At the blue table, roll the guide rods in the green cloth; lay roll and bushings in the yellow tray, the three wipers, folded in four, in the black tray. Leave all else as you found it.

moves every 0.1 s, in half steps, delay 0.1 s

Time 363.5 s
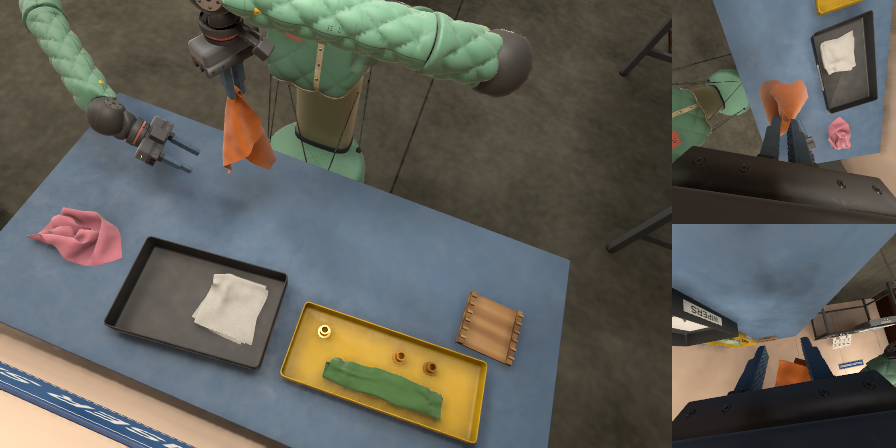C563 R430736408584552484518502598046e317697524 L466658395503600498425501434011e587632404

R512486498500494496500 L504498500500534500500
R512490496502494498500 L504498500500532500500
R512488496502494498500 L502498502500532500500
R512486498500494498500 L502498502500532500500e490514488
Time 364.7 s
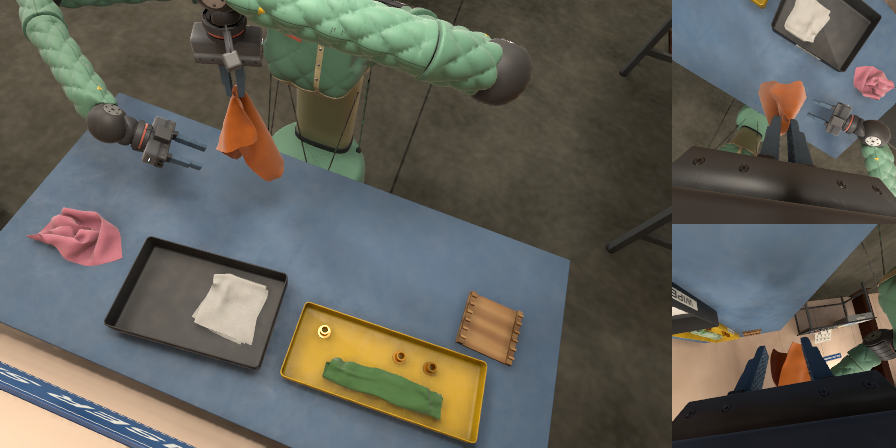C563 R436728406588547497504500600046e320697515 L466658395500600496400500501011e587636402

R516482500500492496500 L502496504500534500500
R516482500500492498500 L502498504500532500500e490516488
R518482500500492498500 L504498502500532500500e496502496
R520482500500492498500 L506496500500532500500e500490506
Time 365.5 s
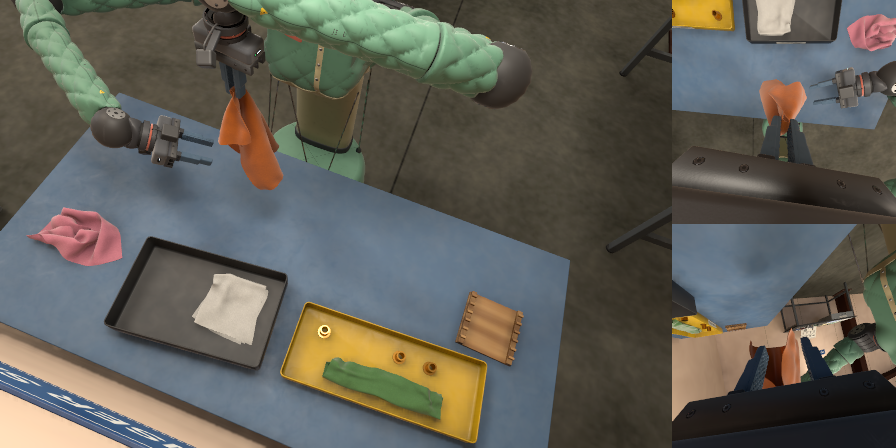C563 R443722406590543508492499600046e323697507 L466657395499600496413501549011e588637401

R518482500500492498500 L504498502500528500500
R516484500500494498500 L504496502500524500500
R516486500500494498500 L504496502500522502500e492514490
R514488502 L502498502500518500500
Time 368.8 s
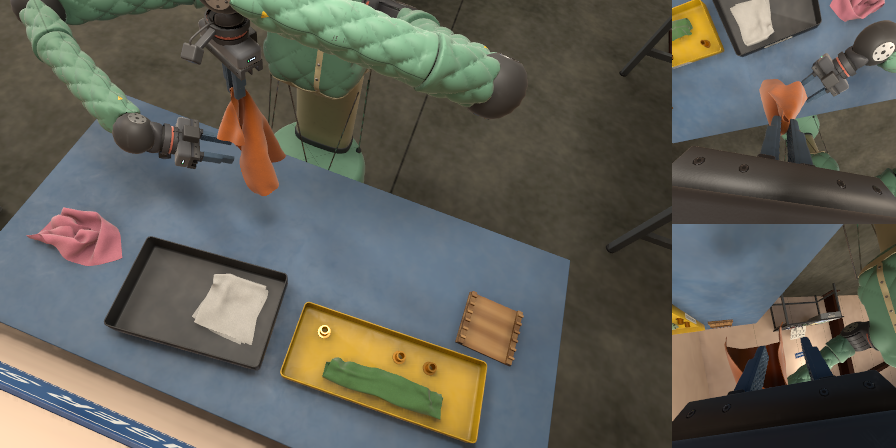C563 R456720407590541515483500599046e327698497 L466658395498600497431501572011e587641399

R536510508
R530508506
R524506504
R516502504
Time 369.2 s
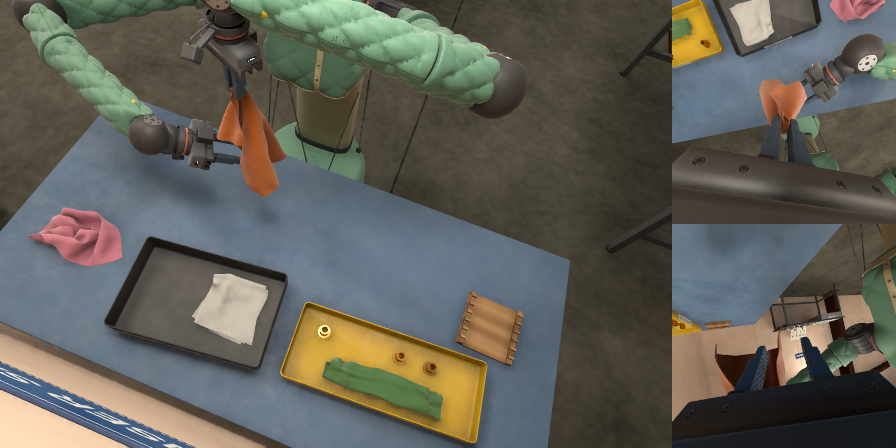C563 R463723408590541515483500599046e328698494 L466658395498600497431501572011e587641399

R512500504
hold
hold
hold
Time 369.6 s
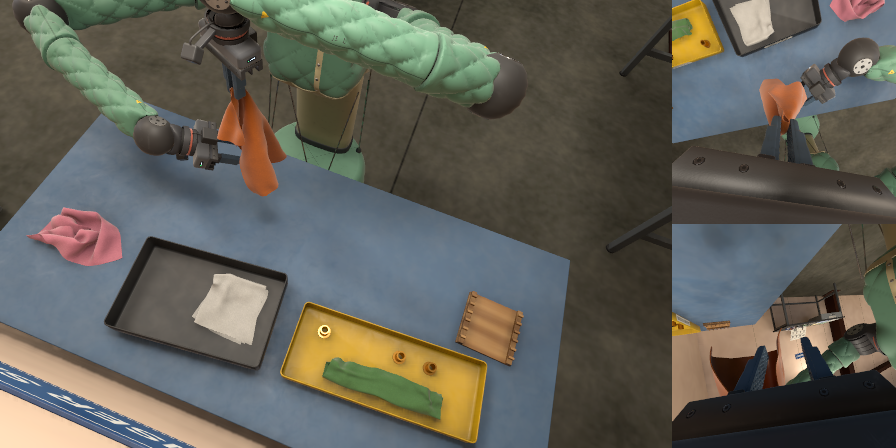C563 R464724409590541515483500599046e329699493 L466658395498600497431501572011e587641399

R506500502
R512502502
R522506504
R530508504
R532508506
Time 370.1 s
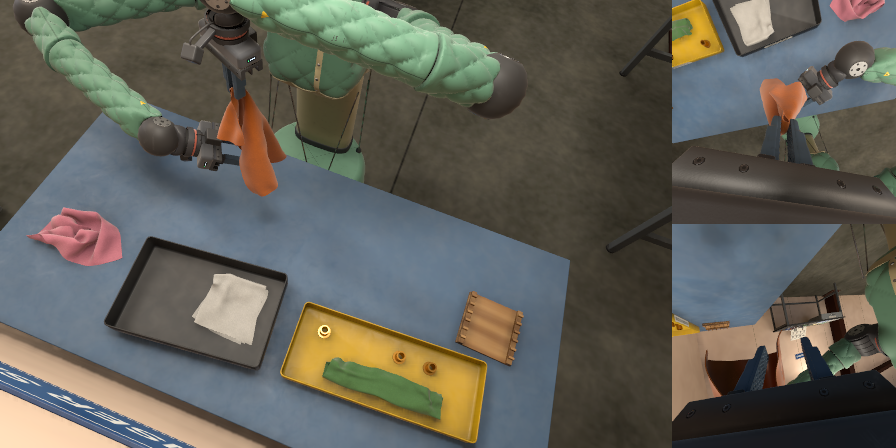C563 R467725409590541515483500599046e330699492 L466658395498600497431501572011e587641399

R532508506
R530510504
R528508504
R524506504
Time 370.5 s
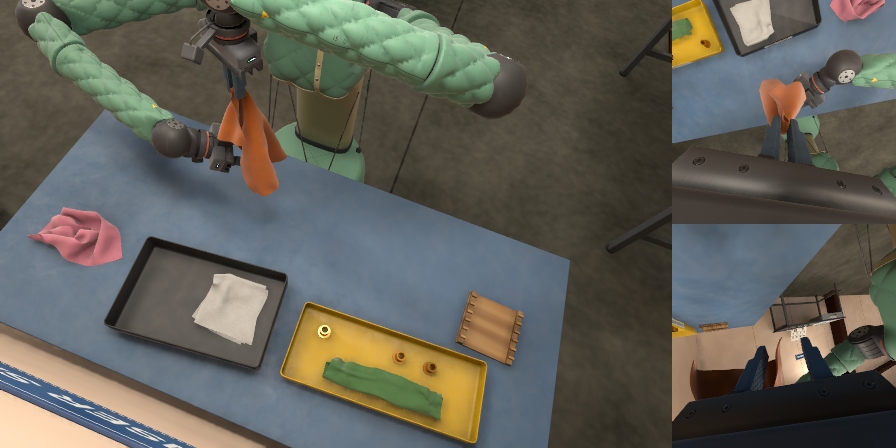C563 R474727410590541515483500599046e332699488 L466658395498600497431501572011e587641399

R520504504
R514502504e506506488
Re504504492
R504498502
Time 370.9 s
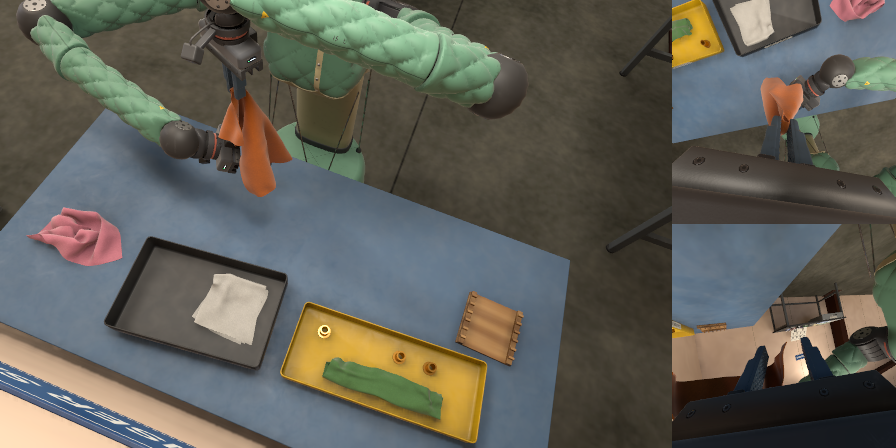C563 R477728411590541515483500599046e333699486 L466658395498600497431501572011e587641399

hold
hold
hold
hold
hold
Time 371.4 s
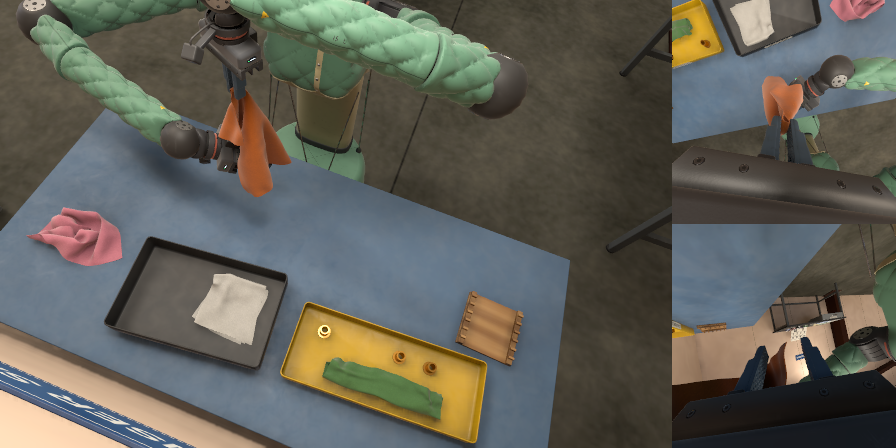C563 R477729411590541515483500599046e333699485 L466658395498600497431501572011e587641399

hold
R500498502
hold
hold
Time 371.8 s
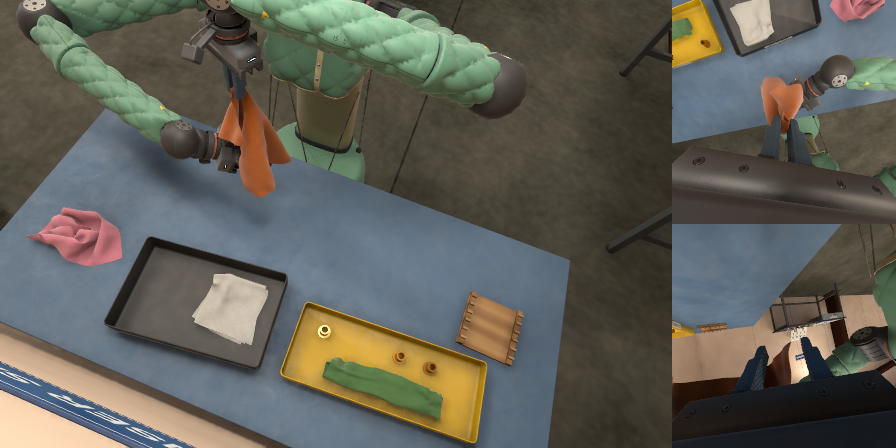C563 R477729411590541515483500599046e333699486 L466658395498600497431501572011e587641399

R502498502
hold
R502498502500500498460
R502498502500500498460
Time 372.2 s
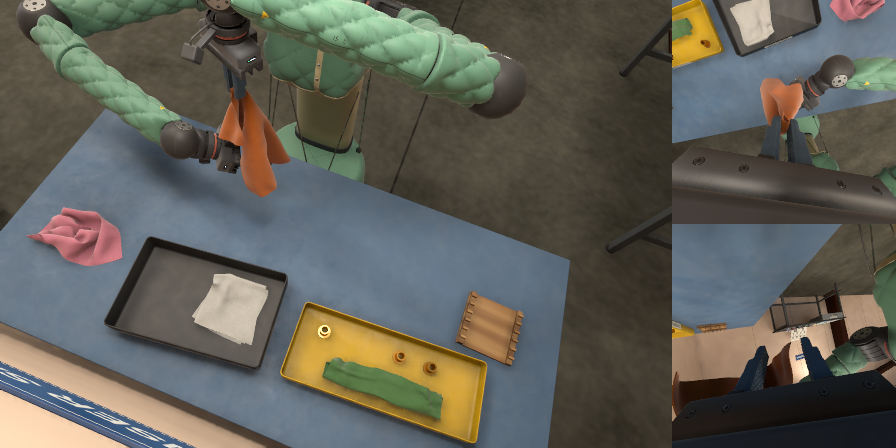C563 R477729411590541515483500599046e333699486 L466658395498600497431501572011e587641399

R502498502500500500460
R502496502500500502468
hold
hold
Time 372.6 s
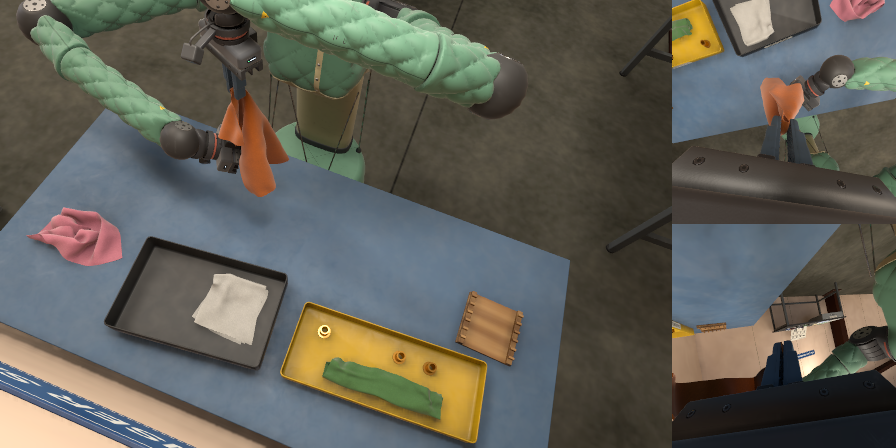C563 R477729411590541515483500599002e333700486 L466658395498600497431501572011e587641399

hold
hold
hold
hold
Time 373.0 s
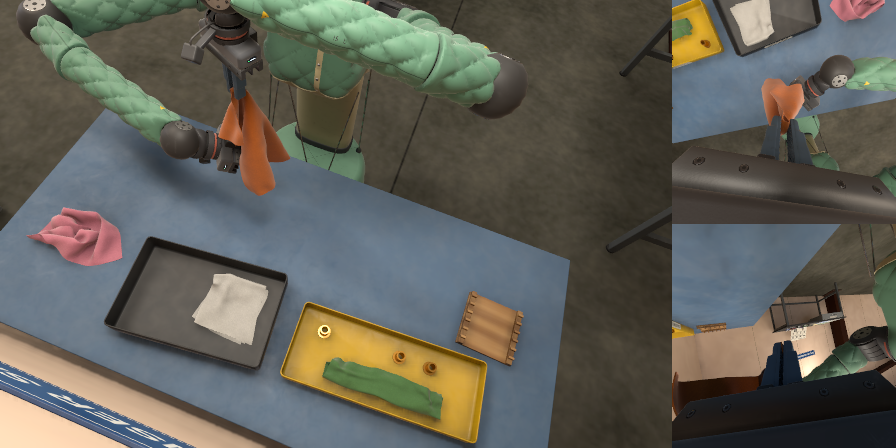C563 R477729411590541515483500599002e333699486 L466658395498600497431501572011e587641399

hold
hold
hold
hold
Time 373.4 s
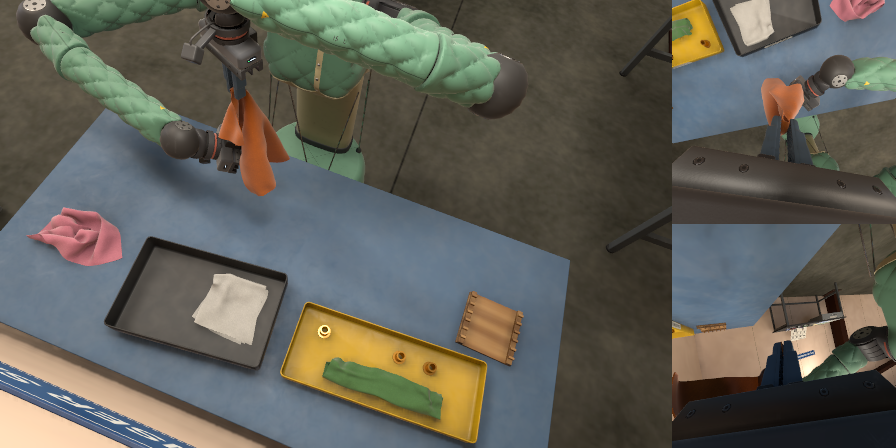C563 R477729411590541515483500599002e333699486 L466658395498600497431501572011e587641399

hold
hold
hold
hold
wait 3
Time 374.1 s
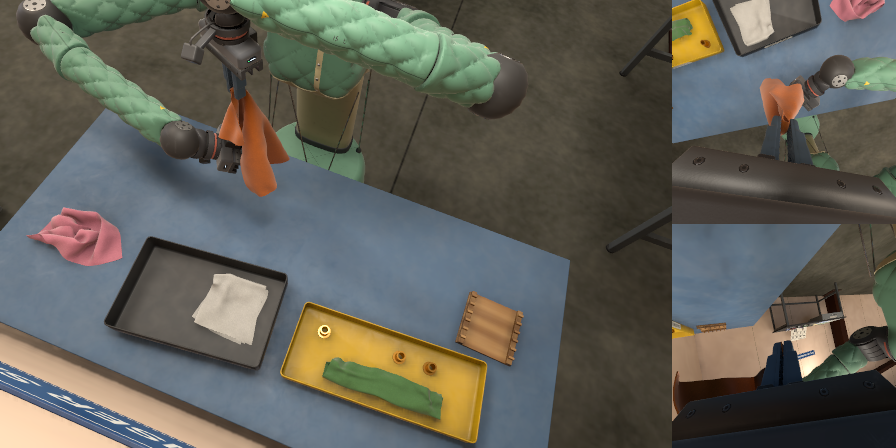C563 R477729411590541515483500599002e333699486 L466658395498600497431501572011e587641399

hold
hold
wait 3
R496496502500502502500 L506500500500498502500
R488492504500504504500 L510506500502492502500
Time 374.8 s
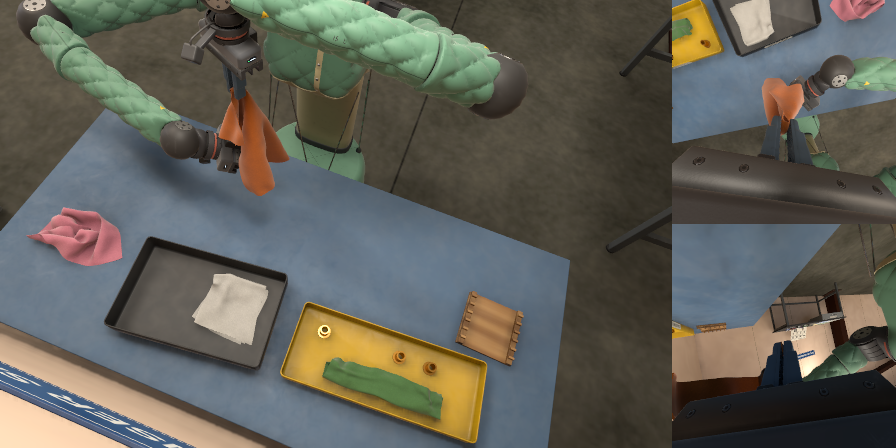C563 R477729411590541515483500599002e333699486 L466658395498600497431501572011e587641399

R476486506498504510500 L516516498502482500500
R464480508498506516500 L520522494504476500500
R456474509498508520500 L524530492504470502500e524516498
R454470509498510522500 L528534492504466502500e528516498
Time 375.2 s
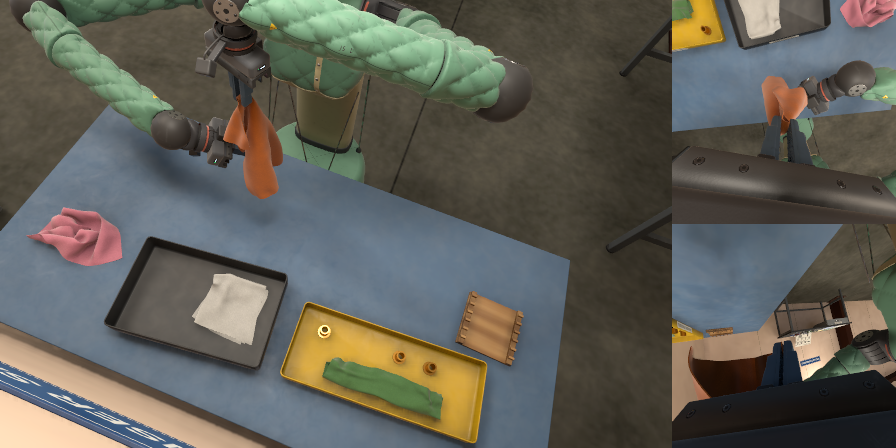C563 R470726412587548511488500599002e331694490 L469662394497600499421499562011e591643398

R456468507498510522500 L530534492504464502500e528520496
R456466505498510522500 L530536492506462502500e528524496
R460466503500508522500 L528536492506464504500e530526496
R466464504500506522500 L528536490508466506500e534528496
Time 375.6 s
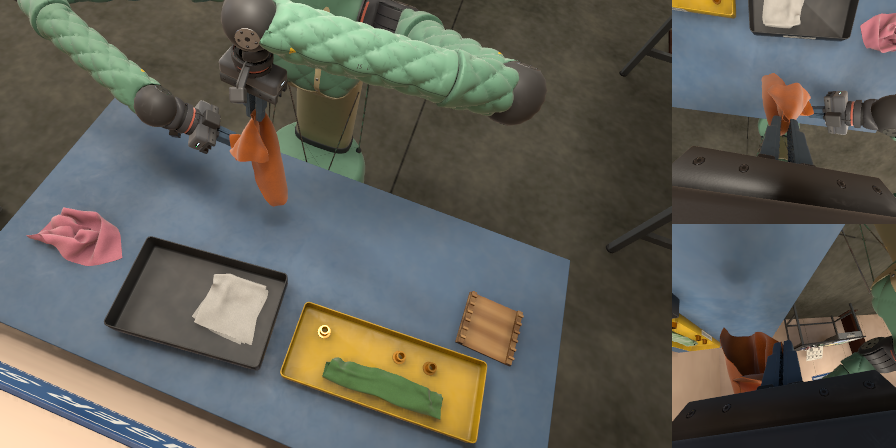C563 R461720413579561504495500600002e328681499 L475670392496600501408496538011e599645399

R468462504500506520500 L532536490508464506500e538528498
R470462504500508520500 L534534490508464508500e540530501
R470458504500508520500 L530534492506466508500
R470456504500508520500 L530536492506466508500
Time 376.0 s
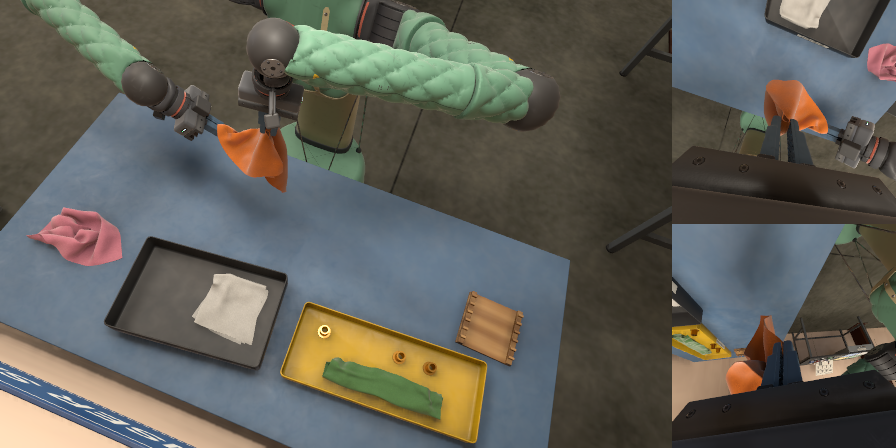C563 R453712413569572500500500600002e329670504 L481679389490599505401489512011e608650400

R472458502502506520500 L524536494508466506500
R474458502502506520500e516454504 L520534494508464506500
R476458500500506520500e518452504 L514536496508464506500
R480460502500508518500 L508532500508466508500e520518502
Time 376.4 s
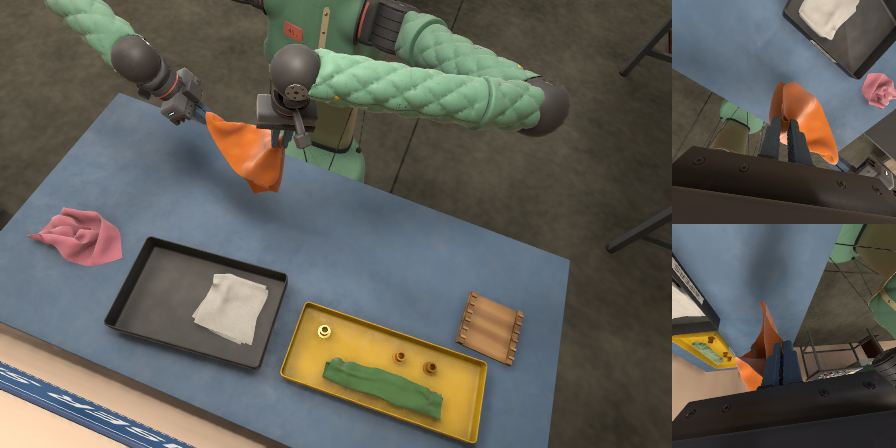C563 R447703413558581497505500600002e331659509 L486687388483598507402484485011e617656402

R480460502502506518500 L500530504512468510500
R480460502502506518500 L496530506514470512500
R482458500502506518500 L494532506516470512500
R484460500502506518500 L492532508518470512500
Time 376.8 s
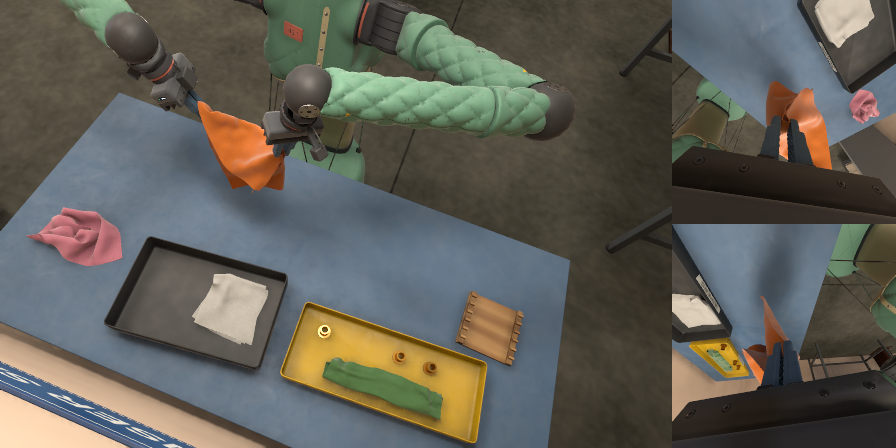C563 R443695413547588495510500600002e334650511 L486694388474596510410480461011e623660403

R484460500502506518500 L492530508518470512500e512524498
R484458500502504518500 L490530510518468512500
R486458502504504516500 L488528510516468510500
R486460502504506516500 L488530510516470510500
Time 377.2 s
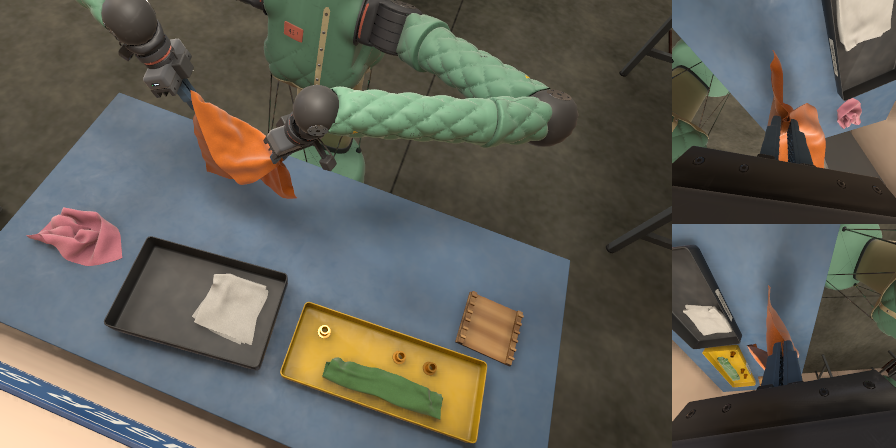C563 R439687412534594495513500599002e338641512 L484701390462591515424479439011e627665403

R488462500502506518500 L486528510518472512500
R490462500502506518500 L484530512520472514500
R492458502502504518500 L478530514522474516500
R492458502504504518500 L472528516524478516500e502530492
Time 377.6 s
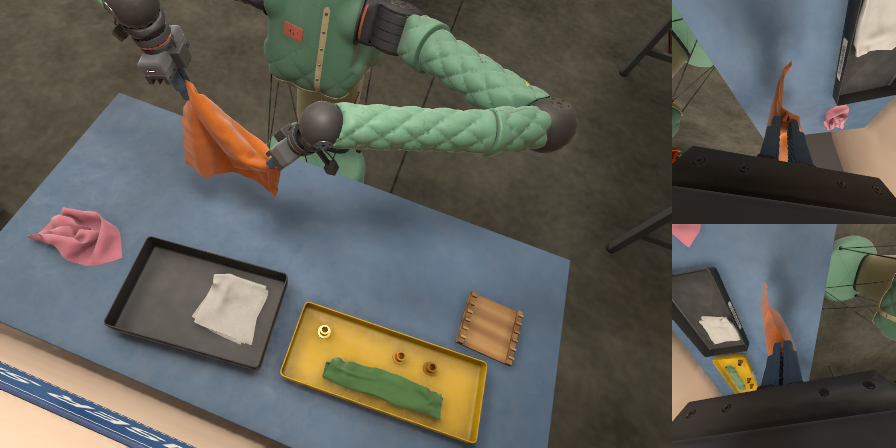C563 R437679412522597496518500598002e343634511 L481708391451585518441482421011e631671404

R492460502504504518500 L464528520524480516500
R492462502504504516500e534464486 L458528521524480516500
R492464502504504516500 L456526521522480516500
R492466504502504514500 L456522521522482516500
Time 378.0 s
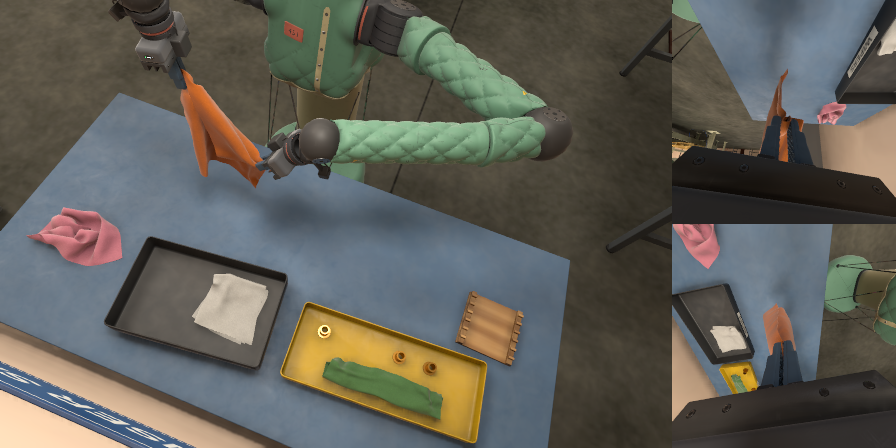C563 R435671411510599498520500598002e349626511 L473715395438575524455491411011e632677402

R496470504502502512500 L462518520518486512500
R496476504502502510500 L470514518514488510500
R496484502 L480508512508492506500e490508492
R498490502500500504500 L488506508504496504500
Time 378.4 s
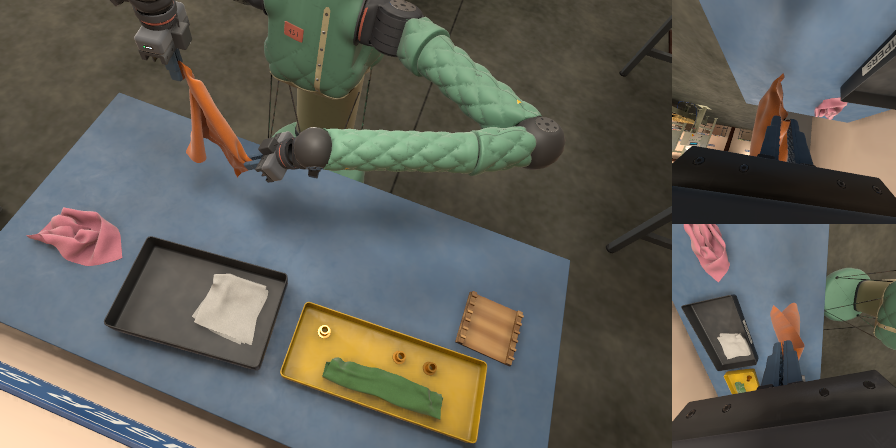C563 R434666411501600500522500598002e354620511 L465719398429566525465499406011e630682400

R498494504 L492500504502498502500
hold
hold
hold
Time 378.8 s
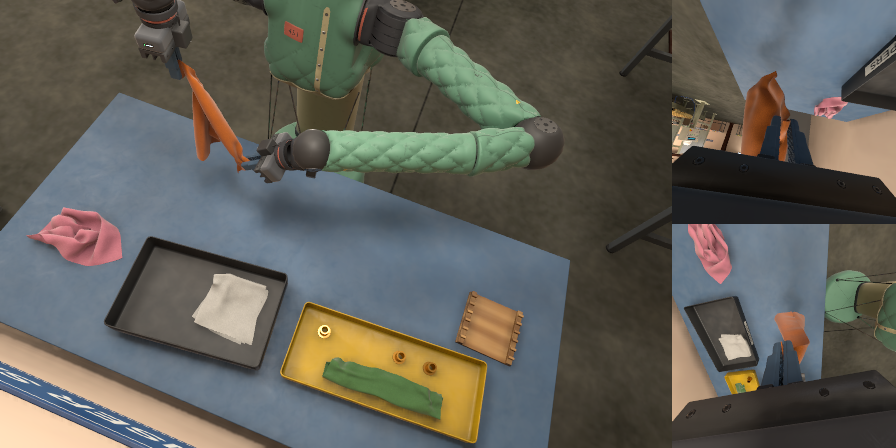C563 R434665411500600500522500598002e355619510 L464720398428564525466499406011e629682400

hold
hold
R496496504 L496498504
L494498504
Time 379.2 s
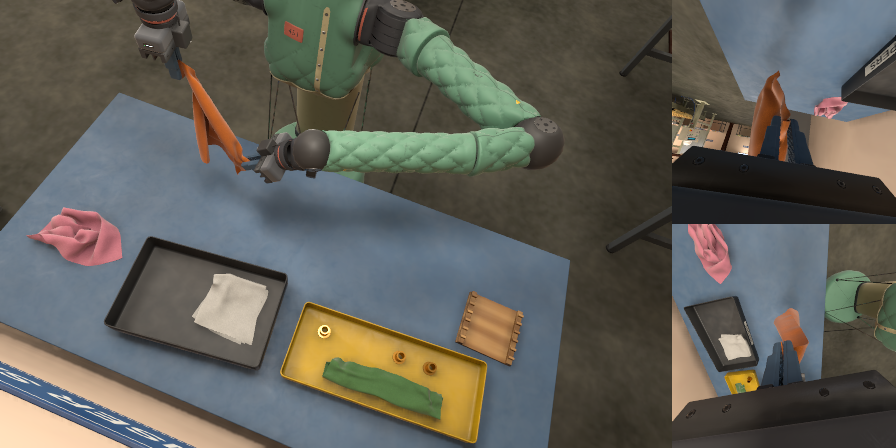C563 R434665411500600500522500598002e355619510 L464720398428564525466499406011e629682400

hold
R498498504
hold
hold
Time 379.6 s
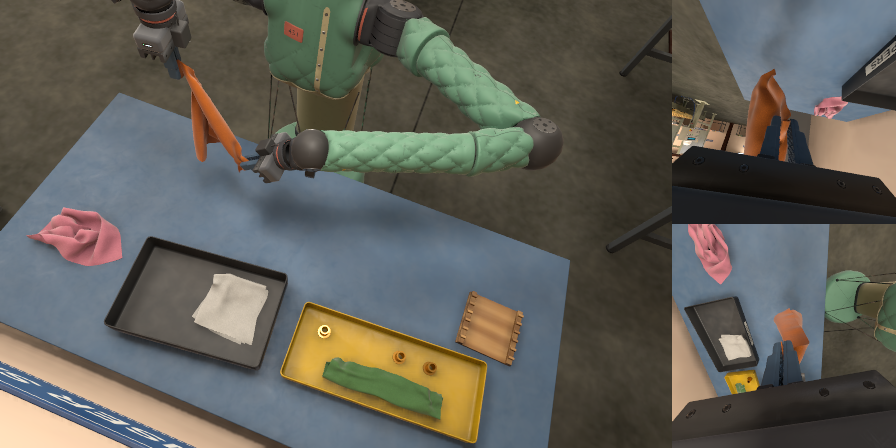C563 R434665411500600500522500598002e355619511 L464720398428564525466499406011e628682399

L500498504500500500534
hold
hold
hold
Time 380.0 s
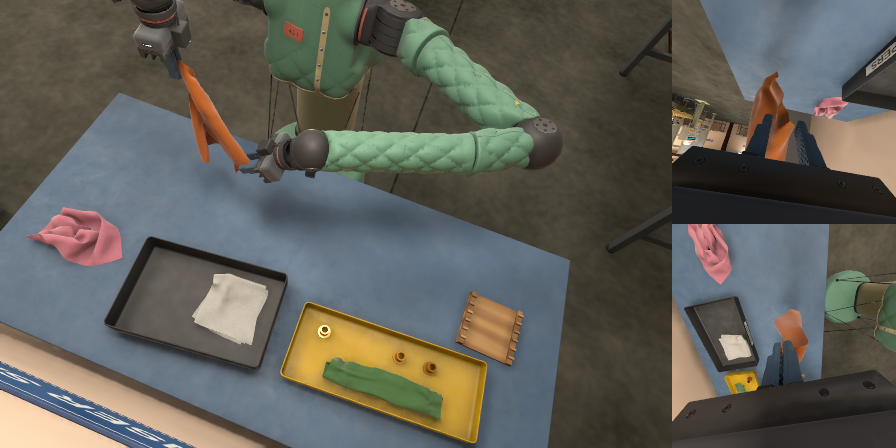C563 R434665411500600500522500598002e355619511 L464720398428564525466499406043e629682399

hold
hold
hold
L502494502
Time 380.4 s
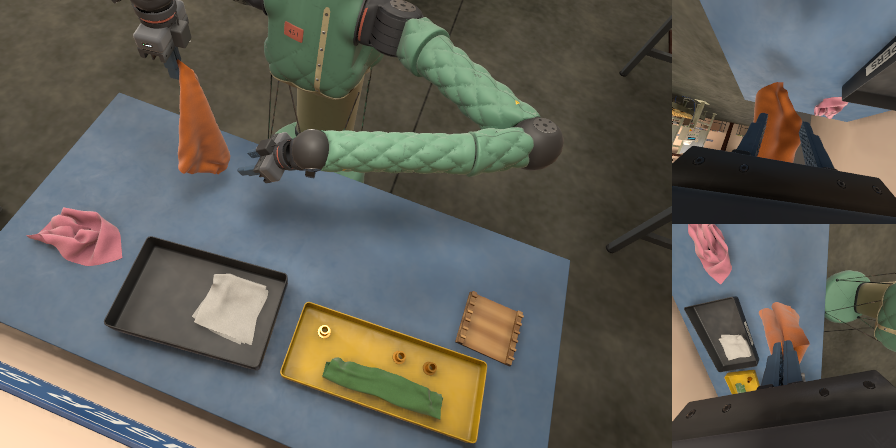C563 R434665411500600500522500598002e355619511 L464720398428564525466499406045e629682399

L508490498
L522486494
L534480490
R500496504 L542484489500500502500
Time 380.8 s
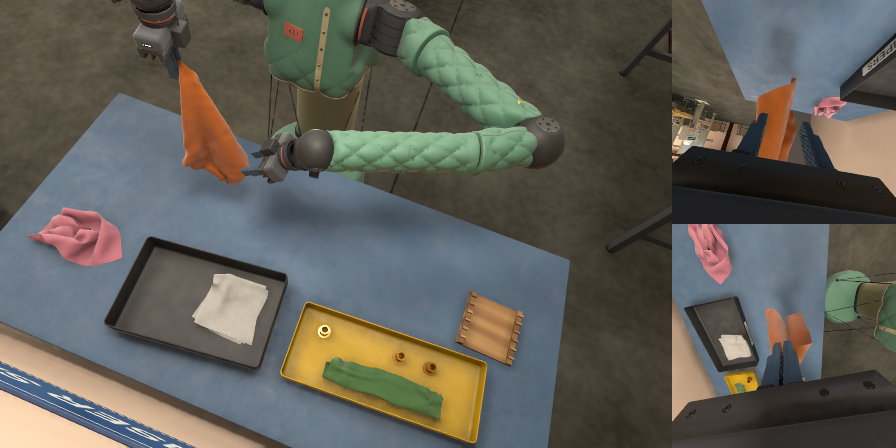C563 R434665411500600500522500598002e355619511 L467718397428564525466499406045e631683401

L542494487502500504500e532520516
L542504487504500506500
L540510489502500508500
L538518488504500510500
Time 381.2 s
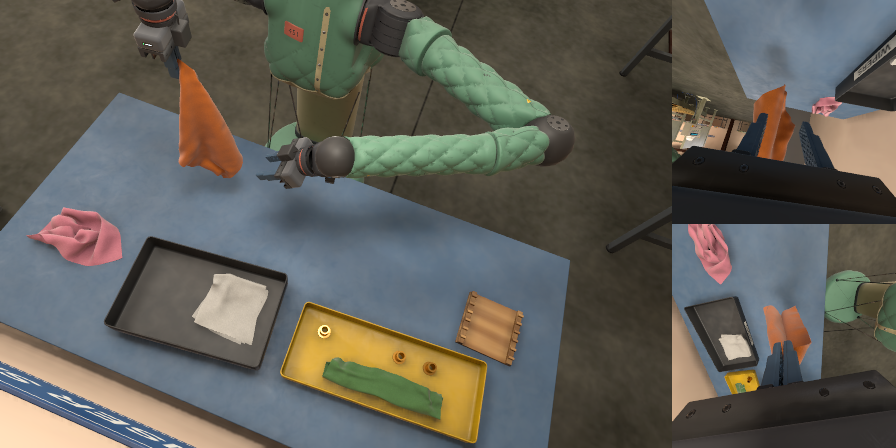C563 R434665412500600500522500598002e355619511 L476718394425561526467500406045e639686405

L536520488504500510500
L532520490504500508500
L526514494502500506500e518522512
L516508498502500506500e512512508
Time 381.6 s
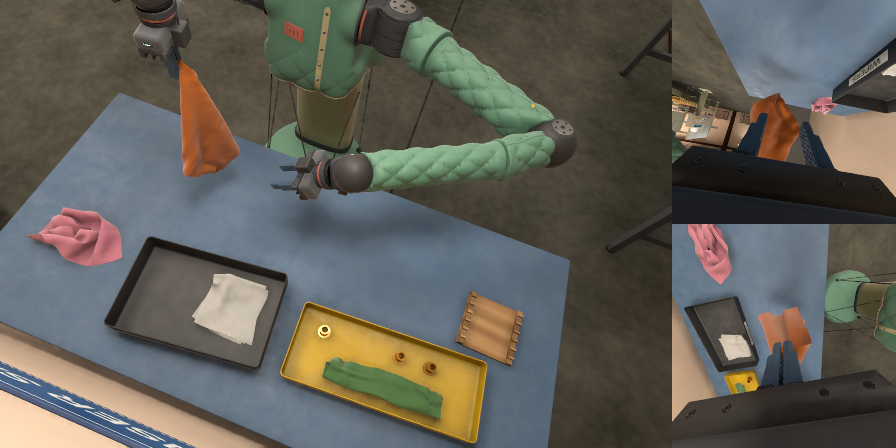C563 R434665411500600500522500598002e355619511 L484723391421555528467500406045e648695411

L510504500e502512502
L504502500
hold
hold
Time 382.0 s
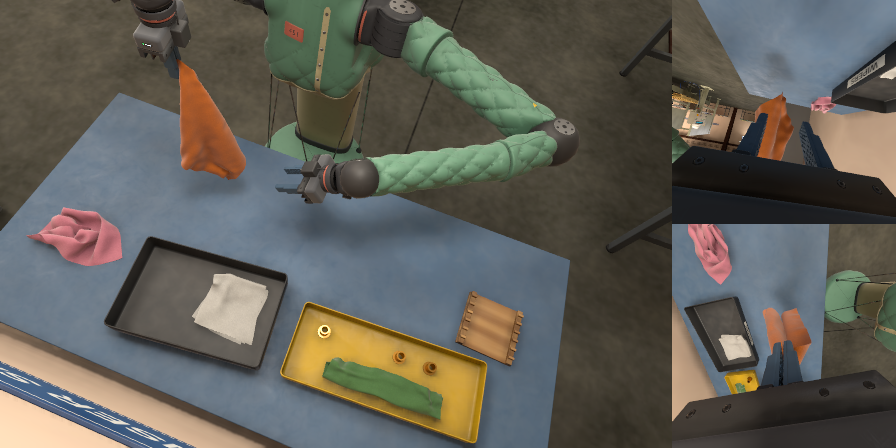C563 R434665412500600500522500598002e355619511 L486724391420553528467500406045e650696413

hold
hold
hold
hold
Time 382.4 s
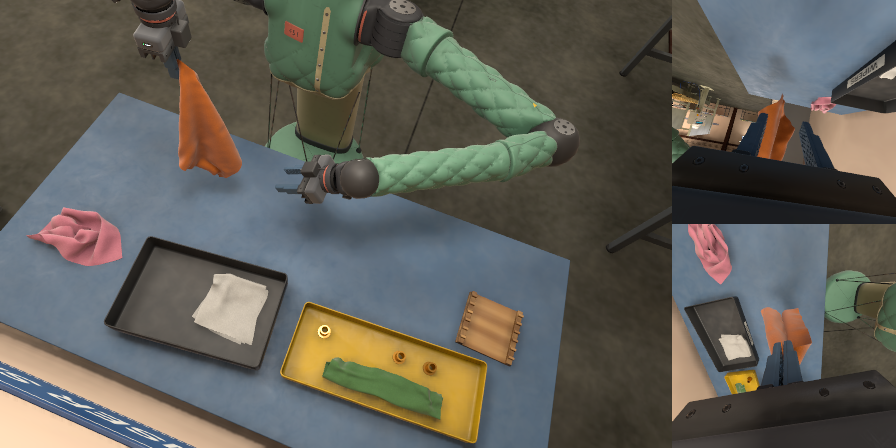C563 R434665412500600500522500598002e355619511 L486724390420553528467500406045e650696413

hold
hold
hold
hold
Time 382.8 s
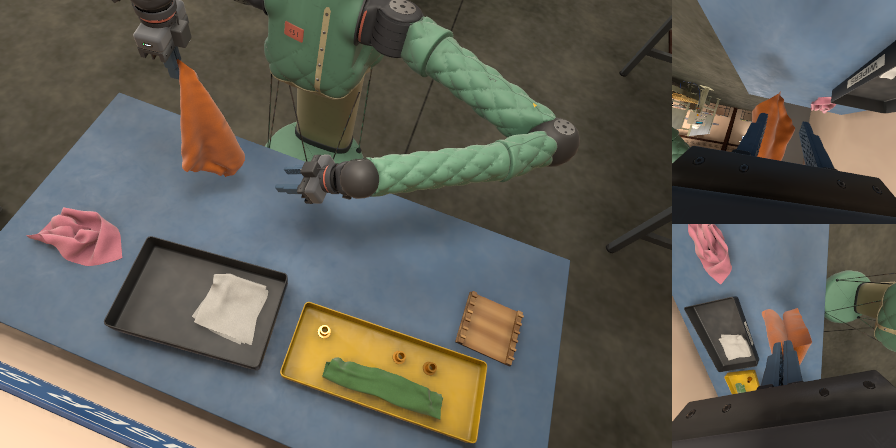C563 R434665411500600500522500598002e355619511 L486724390420553528467500406045e650696413

hold
hold
hold
hold
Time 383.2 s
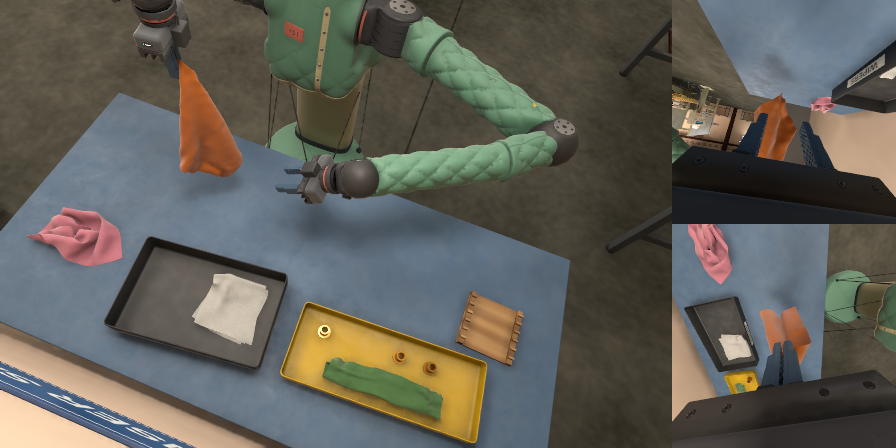C563 R434665412500600500522500598002e355619511 L486724391420553528467500406045e650696413

hold
hold
hold
hold
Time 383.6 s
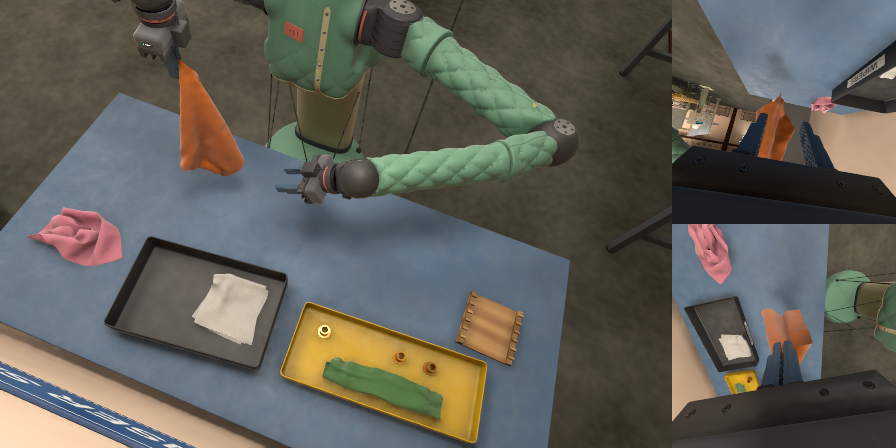C563 R434665412500600500522500598002e355619511 L486724390420553528467500406045e650696413

hold
hold
hold
hold
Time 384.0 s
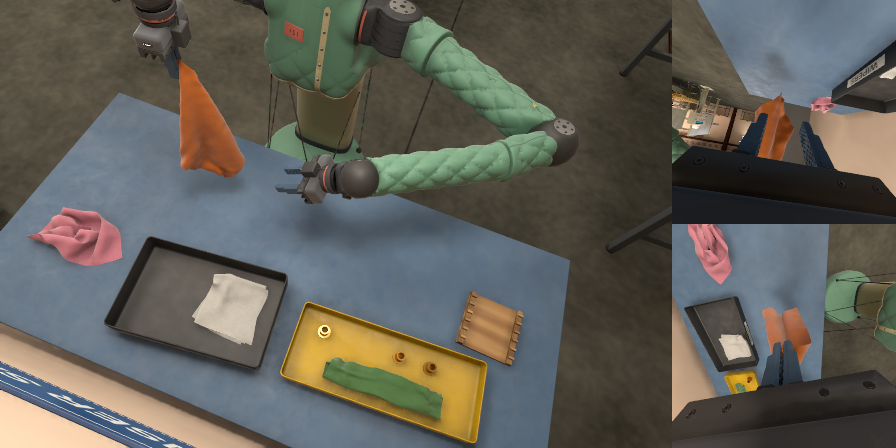C563 R434665412500600500522500598002e355619511 L486724390420553528467500406045e650696413

hold
hold
hold
hold
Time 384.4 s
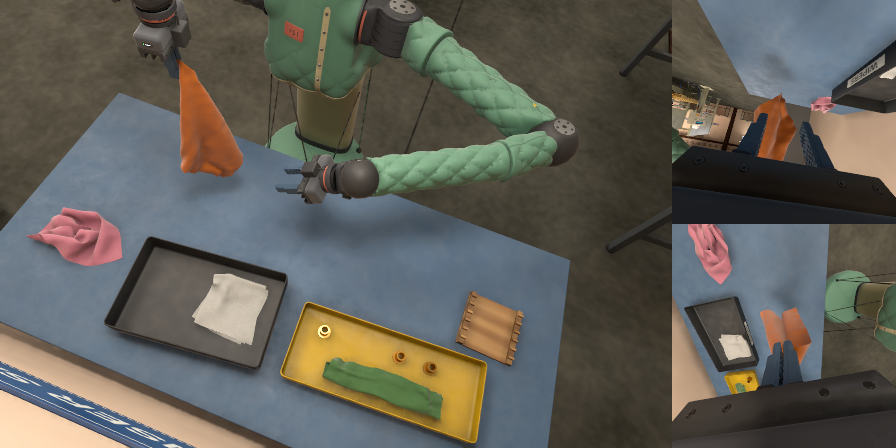C563 R434665412500600500522500598002e355619511 L486724390420553528467500406045e650696413

hold
hold
hold
hold
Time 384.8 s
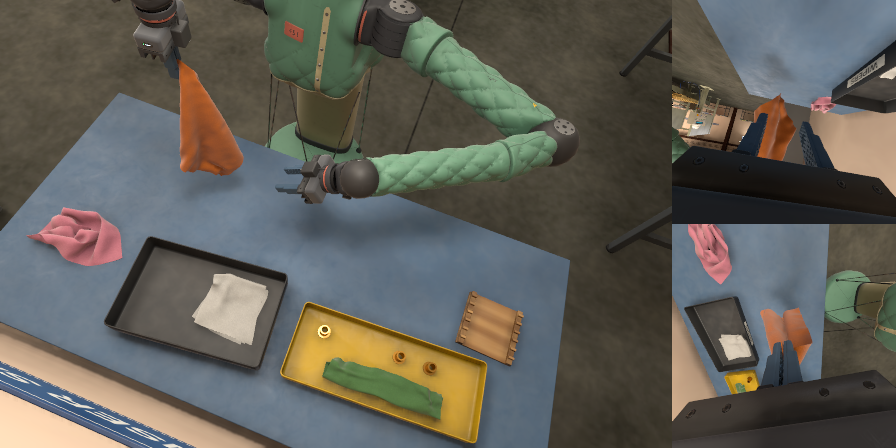C563 R434665412500600500522500598002e355619511 L486724390420553528467500406045e650696413

hold
hold
hold
hold
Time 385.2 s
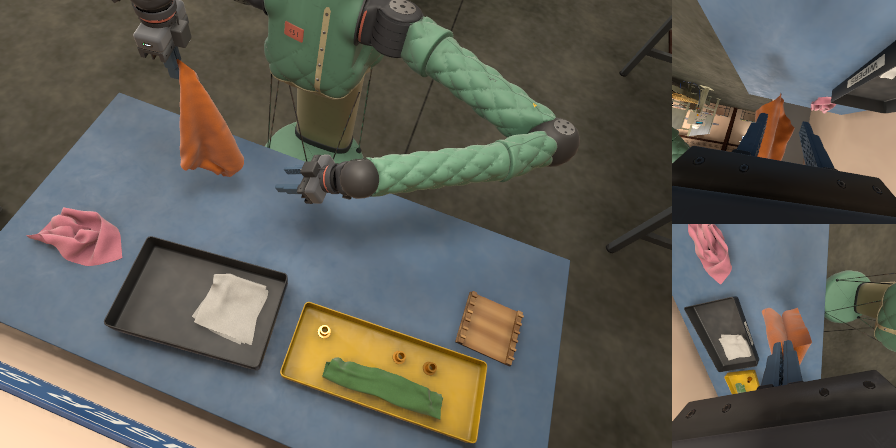C563 R434665412500600500522500598002e355619511 L486724390420553528467500406045e650696413

hold
hold
hold
hold
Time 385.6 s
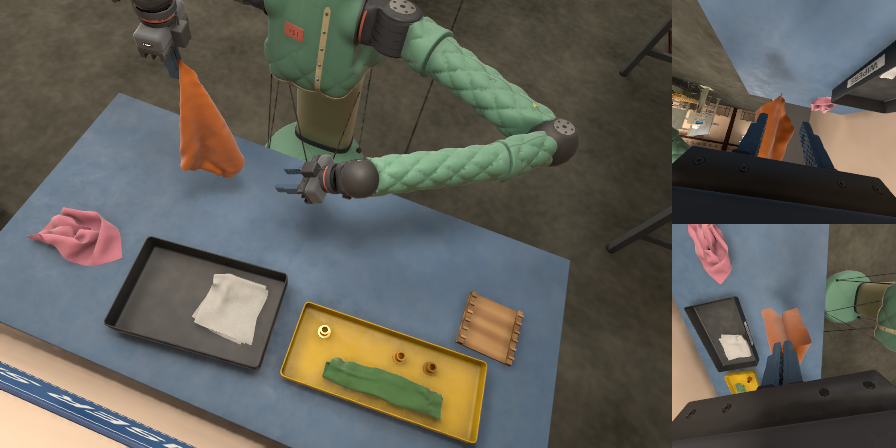C563 R434665412500600500522500598002e355619511 L486724390420553528467500406045e650696413

hold
hold
hold
hold
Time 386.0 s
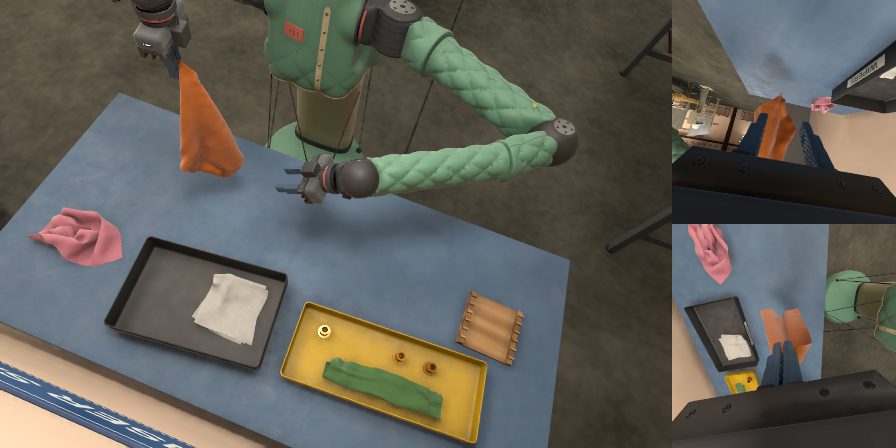C563 R434665412500600500522500598002e355619511 L486724390420553528467500406045e650696413

hold
hold
hold
hold
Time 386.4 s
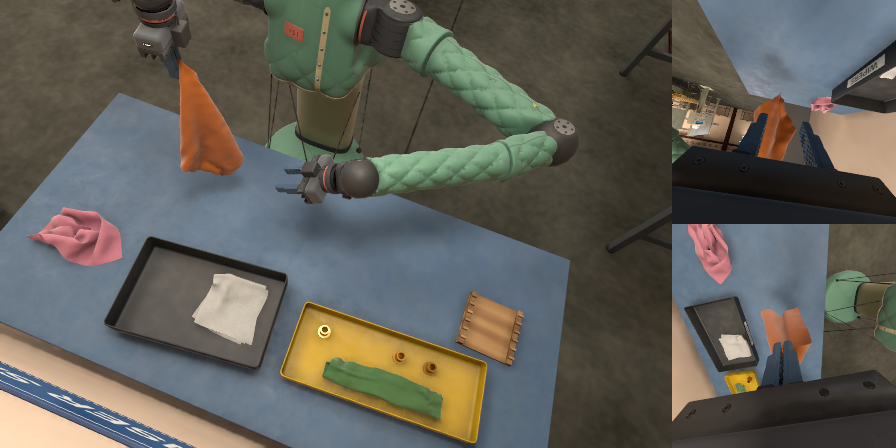C563 R434665412500600500522500598002e355619511 L486724390420553528467500406045e650696413

hold
hold
hold
hold
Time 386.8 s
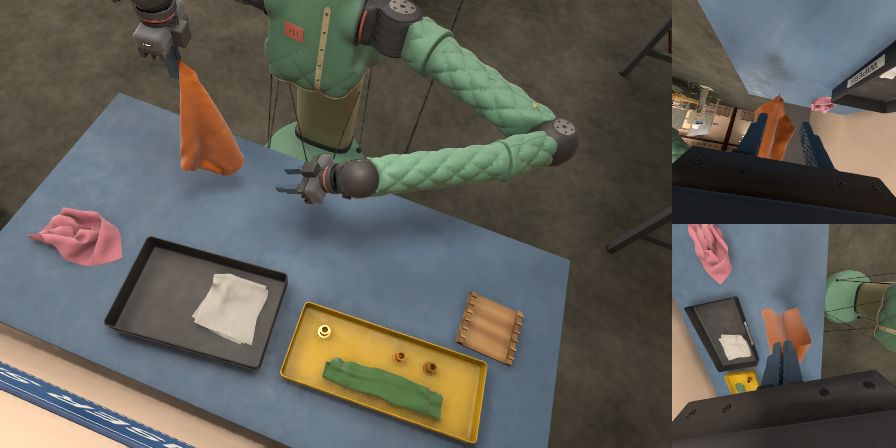C563 R434665412500600500522500598002e355619511 L486724390420553528467500406045e650696413

hold
hold
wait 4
R498498500 L498496504500496500500
R496498494 L496494504500492500500
